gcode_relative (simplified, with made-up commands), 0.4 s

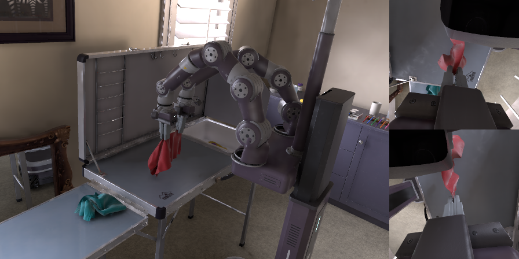R 460 84 983, 0 14 -99, 100 -1 -1, 2. L 458 190 985, 0 -9 -100, -100 0 0, 10. Base. Camera -379 1268 1580, 50 -78 -37, -81 -57 11

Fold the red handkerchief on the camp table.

T1 G91 G1 X-0.6 Y-29.3 Z-33.0 A0.0 B-0.3 C0.0 S0.0
T2 G91 G1 X0.5 Y-28.9 Z-33.7 A0.0 B0.0 C0.0 S4.9
